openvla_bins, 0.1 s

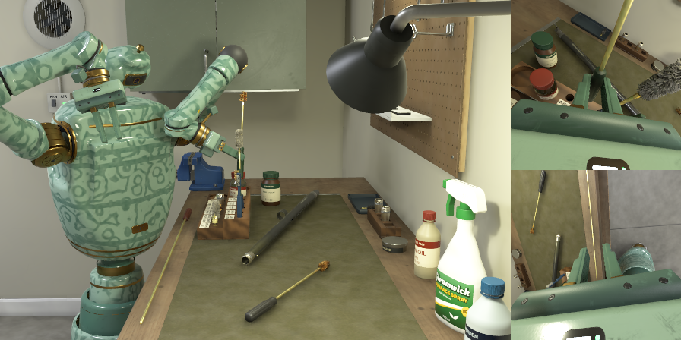R -336 -80 1276, 28 96 -6, -96 28 -7, 24. L -49 -41 1642, 83 45 32, 31 11 -94, 19. Base. Camera 1397, -1 -98 -20

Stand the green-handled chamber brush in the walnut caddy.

128 128 128 128 128 128 55 128 142 130 134 131 125 0 128 128 128
